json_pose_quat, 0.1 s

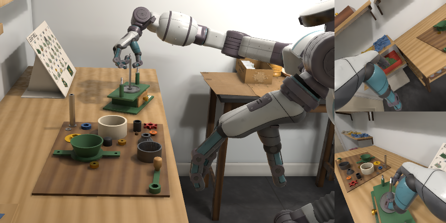R 785 -499 158, -24 41 -88, 85 52 1, 14, tips 24 34 133, 26 82 135, 8 54 93. L 546 602 289, 0 0 -100, -100 0 0, 119, tips 21 13 152, 30 -130 154, 6 -130 154. Base. Camera 714 1248 665, -5 -93 -37, -100 4 5
{"right": {"position": [0.785, -0.499, 0.158], "rotation": [0.210, -0.473, -0.846, -0.125], "gripper": 0.014, "thumb": [0.024, 0.034, 0.133], "index": [0.026, 0.082, 0.135], "middle": [0.008, 0.054, 0.093]}, "left": {"position": [0.546, 0.602, 0.289], "rotation": [0.000, -0.707, 0.707, 0.000], "gripper": 0.119, "thumb": [0.021, 0.013, 0.152], "index": [0.030, -0.130, 0.154], "middle": [0.006, -0.130, 0.154]}, "base": [0.000, 0.000, 0.000]}

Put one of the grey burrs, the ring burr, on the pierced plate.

{"right": {"position": [0.785, -0.496, 0.214], "rotation": [0.212, -0.473, -0.846, -0.125], "gripper": 0.020, "thumb": [0.024, 0.028, 0.133], "index": [0.025, 0.088, 0.135], "middle": [0.008, 0.054, 0.092]}}
